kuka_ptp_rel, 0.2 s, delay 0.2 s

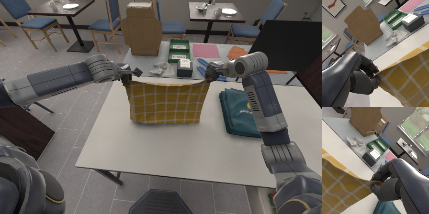R joints 33 54 -46 89 37 -77 9, 621 -178 1083, 16 5 -99, 95 26 17, 0, tips 15 46 121, 22 56 125, 4 54 124, -13 51 121, -28 53 109. L joints 52 92 -93 103 49 -61 65, 572 201 1082, 17 0 -98, -98 -2 -17, 0, tips 17 -47 121, 22 -59 125, 4 -54 123, -12 -53 121, -28 -55 109. Torso joints 657. Base. Head 5 52. Camera 109 7 1511, 61 5 -79, 9 -100 0

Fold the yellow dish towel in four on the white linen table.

R: PTP_REL {A1 -1.53, A2 0.34, A3 0.16, A4 -3.95, A5 -0.36, A6 3.41, A7 -1.18}
L: PTP_REL {A1 -1.38, A2 -1.43, A3 -0.58, A4 -3.68, A5 -0.86, A6 1.96, A7 -1.47}
